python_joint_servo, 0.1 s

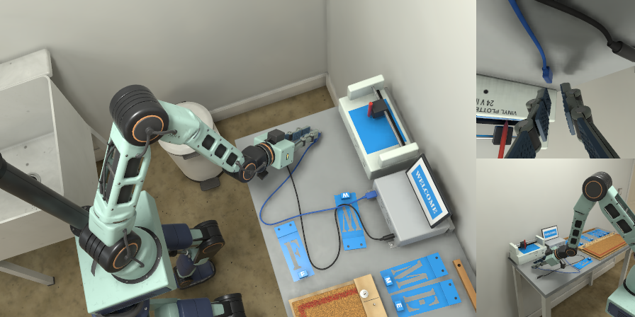R joints -33 36 -20 131 -19 -43 -1, 578 185 47, 74 33 -58, -56 78 -28, 18. Torso joints 306. Camera 420 -392 1301, -4 42 -91, 94 -30 -18
arm.servo_j([-0.573, 0.630, -0.344, 2.289, -0.327, -0.754, -0.015])
arm.gripper.move(0.018)
torso.move(0.306)

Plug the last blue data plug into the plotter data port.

arm.servo_j([-0.569, 0.638, -0.342, 2.288, -0.329, -0.760, -0.013])
